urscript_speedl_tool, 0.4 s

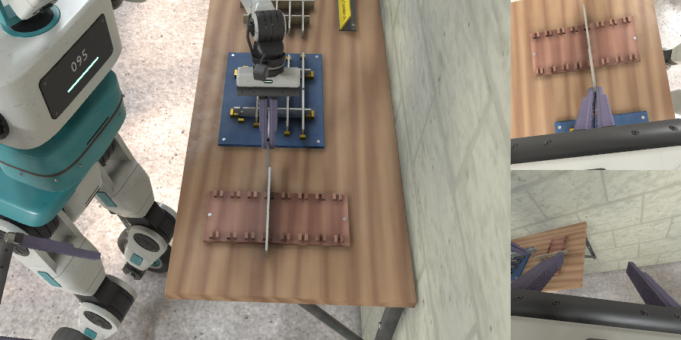R -281 845 413, 83 55 11, -14 38 -92, 128. L 8 1008 868, -1 93 -36, -100 1 5, 5. Base. Camera 1921, -2 79 62, 100 2 0

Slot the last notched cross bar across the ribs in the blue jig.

speedl(in_tool([0.000, 0.000, 0.000, 0.00, 0.00, 0.00]), a=5) # right
rq_move(0) # right
speedl(in_tool([-0.211, 0.069, -0.077, 0.00, 0.00, 0.00]), a=5) # left
rq_move(255) # left
set_base([0.000, 0.000, 0.000])
